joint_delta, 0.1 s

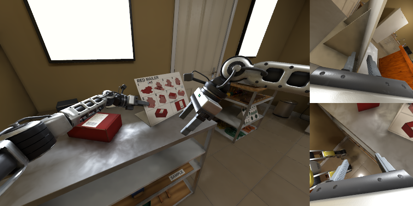R joints 113 52 -96 109 -61 69 -24, 426 -112 1040, 9 49 -86, 98 -18 0, 80. L joints 80 21 -74 45 -48 46 -34, 689 42 985, 41 -83 -37, -68 -55 49, 34. Torso joints 352. Base. Camera 132 -2 1258, 90 -2 -43, -3 -100 0

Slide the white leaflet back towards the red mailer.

L500498501494501503496500 B500500500
